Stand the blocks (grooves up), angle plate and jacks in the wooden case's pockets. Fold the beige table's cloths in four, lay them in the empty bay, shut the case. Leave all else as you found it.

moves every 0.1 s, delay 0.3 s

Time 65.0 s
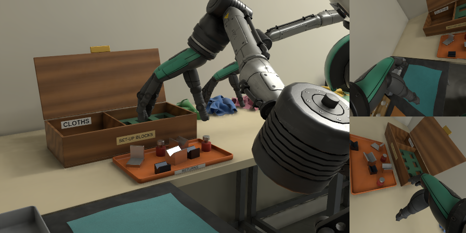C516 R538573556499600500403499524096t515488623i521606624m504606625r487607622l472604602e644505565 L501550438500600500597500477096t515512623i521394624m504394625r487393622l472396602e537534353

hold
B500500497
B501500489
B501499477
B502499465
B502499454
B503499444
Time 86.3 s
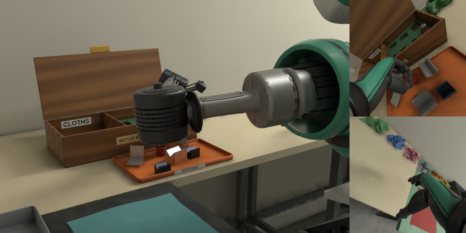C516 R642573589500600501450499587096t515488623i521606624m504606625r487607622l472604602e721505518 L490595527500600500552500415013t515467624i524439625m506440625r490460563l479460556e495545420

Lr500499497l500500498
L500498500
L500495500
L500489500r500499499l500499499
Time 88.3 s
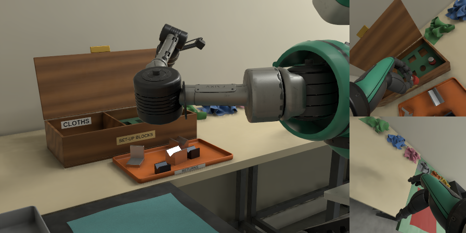C516 R642573590500600501450499587096t515488623i521606624m504606625r487607622l472604602e721506518 L491568548500600500552499415013t515467624i524439625m506440625r490458556l478458551e493541443

L500519520
L500526510
R500499499 L500527503
L500521500
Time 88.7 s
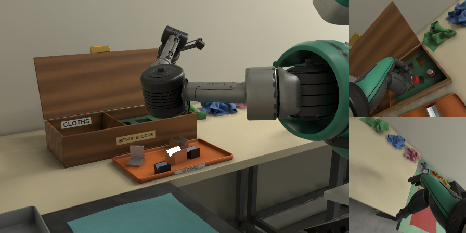C516 R642573590500600501450499587096t515488623i521606624m504606625r487607622l472604602e721506518 L492571561500600499552499415012t515467624i524439625m506440625r490458556l478458551e495542457

L500514499e500503497
L500506500e500499498
L500502500
hold
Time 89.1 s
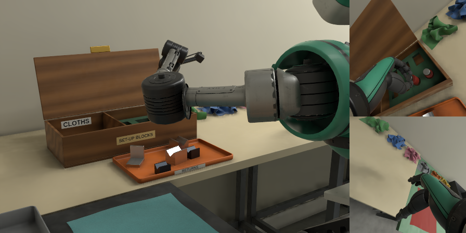C516 R642573589500600501450499587096t515488623i521606624m504606625r487607622l472604602e721506518 L492580563500600500552500415012t515467624i524439625m506440625r490458556l478458551e496546458

hold
hold
hold
hold
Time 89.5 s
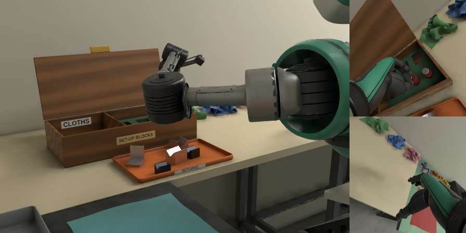C516 R642573589500600501450499587096t515488623i521606624m504606625r487607622l472604602e721505518 L492582563500600500552500415012t515467624i524439625m506440625r490458556l478458551e496546457

hold
L500499499
L500501499t503473489i496516494m499512495r500499499
L500502499
L500503499
L500504500
L500504500
L500504500
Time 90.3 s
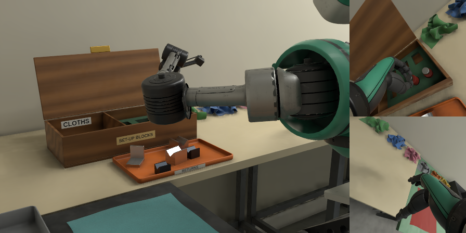C516 R642573589500600501450499587096t515488623i521606624m504606625r487607622l472604602e721505518 L492582563500600500552500415013t515467624i523439625m505440625r490457556l478458551e496546457

L501503500
L501504499
L501503500
hold
